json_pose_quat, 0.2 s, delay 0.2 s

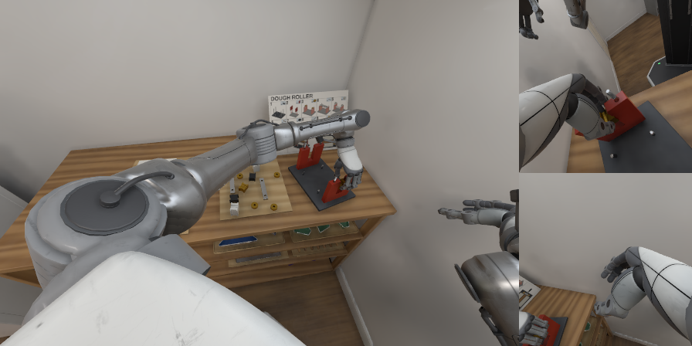R 587 -187 307, 50 50 -70, 70 -71 -1, 50, tips 13 18 134, 25 84 135, 6 84 136, -11 84 132. L 694 72 118, 1 -1 -100, 54 84 0, 24, tips 15 -31 134, 24 -71 135, 6 -71 135, -12 -69 131. Base. Head 36 47. Camera 121 46 689, 55 40 -73, 59 -81 0
{"right": {"position": [0.587, -0.187, 0.307], "rotation": [0.150, -0.854, -0.350, -0.354], "gripper": 0.050, "thumb": [0.013, 0.018, 0.134], "index": [0.025, 0.084, 0.135], "middle": [0.006, 0.084, 0.136], "ring": [-0.011, 0.084, 0.132]}, "left": {"position": [0.694, 0.072, 0.118], "rotation": [0.009, 0.282, 0.959, -0.005], "gripper": 0.024, "thumb": [0.015, -0.031, 0.134], "index": [0.024, -0.071, 0.135], "middle": [0.006, -0.071, 0.135], "ring": [-0.012, -0.069, 0.131]}, "base": [0.000, 0.000, 0.000], "head": [0.630, 0.819]}

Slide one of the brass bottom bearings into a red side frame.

{"right": {"position": [0.587, -0.188, 0.307], "rotation": [0.149, -0.854, -0.350, -0.354], "index": [0.025, 0.083, 0.136]}, "left": {"position": [0.694, 0.073, 0.078], "rotation": [0.011, 0.286, 0.958, -0.001], "gripper": 0.009, "thumb": [0.012, -0.052, 0.127], "index": [0.024, -0.059, 0.132], "middle": [0.006, -0.066, 0.133], "ring": [-0.011, -0.064, 0.130]}, "head": [0.628, 0.819]}
